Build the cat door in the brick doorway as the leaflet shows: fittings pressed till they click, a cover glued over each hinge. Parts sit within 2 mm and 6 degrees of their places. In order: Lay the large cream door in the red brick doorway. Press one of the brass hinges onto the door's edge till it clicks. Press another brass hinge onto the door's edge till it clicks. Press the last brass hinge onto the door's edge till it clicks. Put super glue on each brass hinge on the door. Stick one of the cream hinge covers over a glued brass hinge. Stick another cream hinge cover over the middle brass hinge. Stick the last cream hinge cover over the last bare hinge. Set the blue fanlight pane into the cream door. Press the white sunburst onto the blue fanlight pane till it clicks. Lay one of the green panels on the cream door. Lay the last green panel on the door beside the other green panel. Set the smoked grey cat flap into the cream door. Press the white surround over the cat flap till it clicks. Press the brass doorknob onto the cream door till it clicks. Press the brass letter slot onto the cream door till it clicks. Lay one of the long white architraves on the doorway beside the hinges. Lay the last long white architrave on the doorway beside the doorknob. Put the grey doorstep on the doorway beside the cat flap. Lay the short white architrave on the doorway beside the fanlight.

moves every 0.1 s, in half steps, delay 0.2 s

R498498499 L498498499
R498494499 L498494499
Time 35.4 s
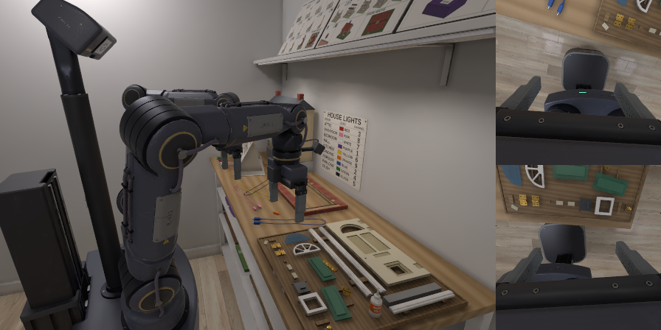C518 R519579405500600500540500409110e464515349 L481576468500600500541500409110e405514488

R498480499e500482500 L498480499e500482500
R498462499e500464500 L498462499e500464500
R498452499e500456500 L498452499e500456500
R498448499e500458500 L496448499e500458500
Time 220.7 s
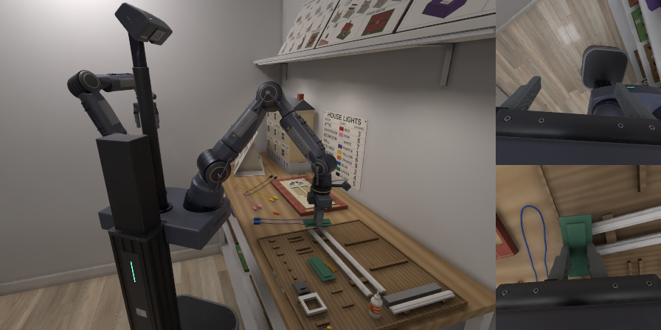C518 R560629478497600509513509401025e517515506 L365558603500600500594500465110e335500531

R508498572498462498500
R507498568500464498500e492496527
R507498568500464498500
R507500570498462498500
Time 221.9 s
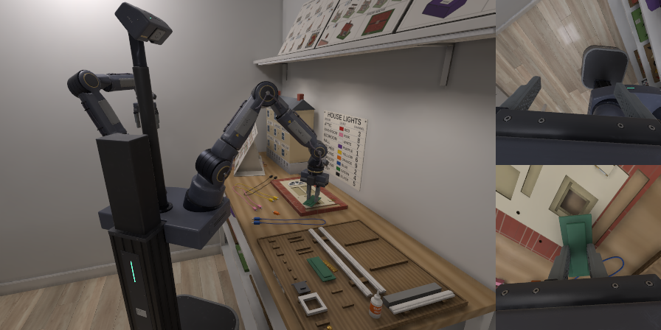C518 R566630525496600502584505446025e513515522 L365559603500600500594500465110e336500531

R509500569500462498500e498516533
R507500570500464498500e499516534
R507498570500464498500
R509498569502462498500
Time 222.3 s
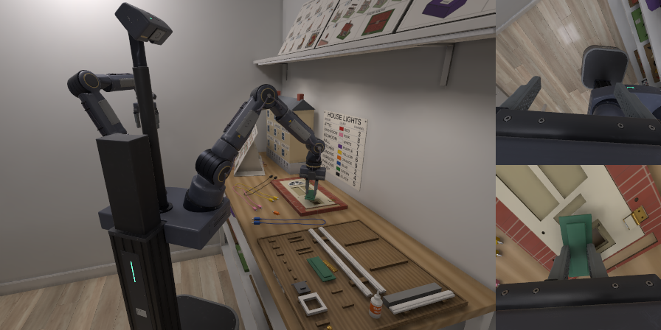C518 R568630540497600500596503472025e513518529 L365559603500600500594500465110e336500531

R509500567502462498500
R509500569501462496500
R507502570502464498500
R506506564502466498500
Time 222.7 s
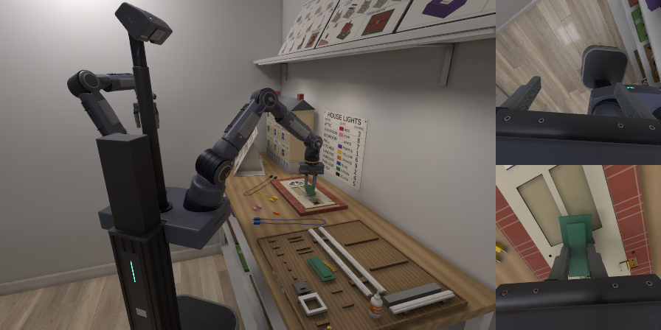C518 R570630554498600500600502498025e513521532 L365558603500600500594500465110e335500531

R507514552502472498500
R505520538500480498500
R502518518500488498500
R499512504
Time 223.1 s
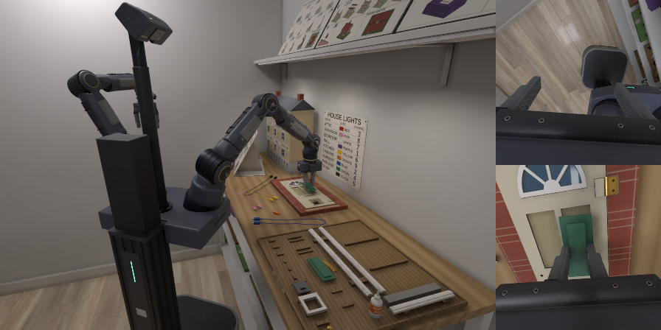C518 R571633567499600500598501521025e515527538 L365559603500600500594500465110e335500531

hold
hold
R500498498
hold
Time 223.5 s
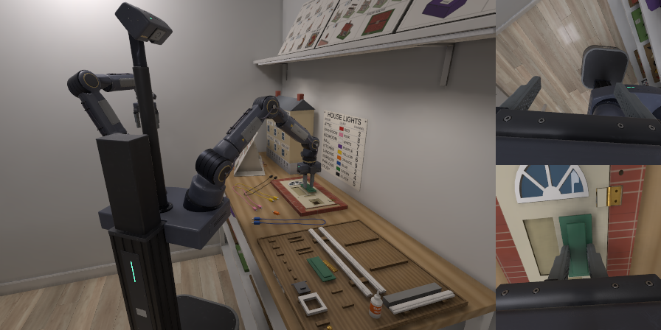C518 R572635568500600500597500524025e516529540 L365558603500600500594500465110e335500531

hold
hold
hold
R499498496
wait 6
R498502498
R498506498
